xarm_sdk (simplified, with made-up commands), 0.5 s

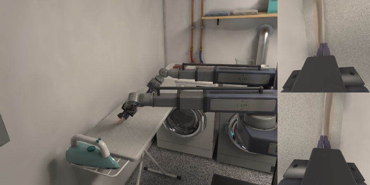R 752 -30 939, 53 39 -75, 82 -2 57, 2. L 759 215 939, 51 -42 -75, -82 1 -57, 2. Camera 137 1220 1596, 42 -82 -39, -90 -43 -8
right.set_servo_cartesian([752.3, -30.0, 939.0, 142.7, -19.4, 102.6])
right.set_gripper_position(23)
left.set_servo_cartesian([758.6, 214.6, 938.9, -142.8, -19.7, -105.1])
left.set_gripper_position(26)

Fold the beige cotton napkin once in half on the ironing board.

right.set_servo_cartesian([717.7, -29.6, 915.0, 156.9, -22.0, 97.5])
right.set_gripper_position(0)
left.set_servo_cartesian([723.4, 216.3, 915.1, -156.8, -22.0, -100.5])
left.set_gripper_position(55)
